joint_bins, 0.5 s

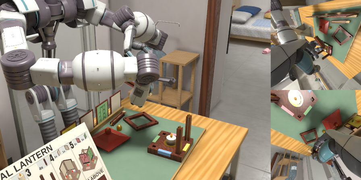R joints 85 36 -78 78 119 -99 122, 652 -57 182, -46 83 -30, -26 -45 -85, 11, tips 21 40 153, 32 72 154, 7 72 155. L joints 66 37 -53 133 36 -81 -43, 615 31 296, 87 19 -45, -4 94 33, 29, tips 21 -33 153, 34 -83 155, 9 -83 155. Torso joints 559. Base. Camera 1347 -1025 734, -55 72 -41, 80 60 -1

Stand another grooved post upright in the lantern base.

128 128 128 128 128 128 128 0 128 128 128 128 128 128 128 128 128 129 143 109 144 129 156 72 63 128 128 128 128 128 128 128 128 128 128 128 128 128
